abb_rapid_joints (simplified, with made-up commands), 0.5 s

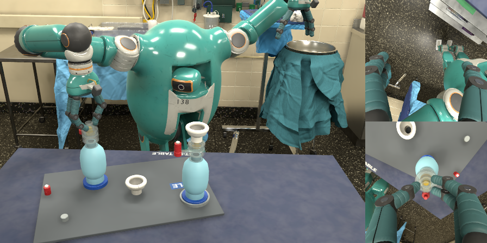R joints 70 103 -42 103 -71 100 -86, 387 -444 207, 0 3 -100, 34 -94 -2, 17, tips 0 -18 145, 12 17 146, -12 15 146. L joints 41 123 12 111 -42 111 -51, 256 357 360, 0 -1 -100, 0 -100 1, 126, tips 0 75 145, 12 -74 147, -12 -74 147. Torso joints 466. Base. Camera 1297 -594 647, -81 39 -44, 43 91 1
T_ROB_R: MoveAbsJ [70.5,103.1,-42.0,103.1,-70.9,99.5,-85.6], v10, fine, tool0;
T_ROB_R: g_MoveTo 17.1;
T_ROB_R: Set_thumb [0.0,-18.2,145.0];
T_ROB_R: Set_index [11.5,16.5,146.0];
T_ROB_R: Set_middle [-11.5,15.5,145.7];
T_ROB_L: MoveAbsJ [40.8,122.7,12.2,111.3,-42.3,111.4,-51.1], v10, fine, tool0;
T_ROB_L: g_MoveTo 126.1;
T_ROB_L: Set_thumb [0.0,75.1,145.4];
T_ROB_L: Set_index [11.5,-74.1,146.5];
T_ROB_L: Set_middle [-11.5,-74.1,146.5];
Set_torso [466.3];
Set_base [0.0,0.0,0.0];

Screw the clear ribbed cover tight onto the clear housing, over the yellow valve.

T_ROB_R: MoveAbsJ [70.3,103.1,-42.3,103.5,-71.2,99.0,-34.3], v10, fine, tool0;
T_ROB_R: g_MoveTo 2.4;
T_ROB_R: Set_thumb [0.0,-12.5,143.5];
T_ROB_R: Set_index [11.5,12.3,145.1];
T_ROB_R: Set_middle [-11.5,14.1,145.4];
T_ROB_L: MoveAbsJ [40.6,123.0,12.5,111.2,-42.1,111.3,-51.3], v10, fine, tool0;
Set_base [0.0,-0.2,0.0];
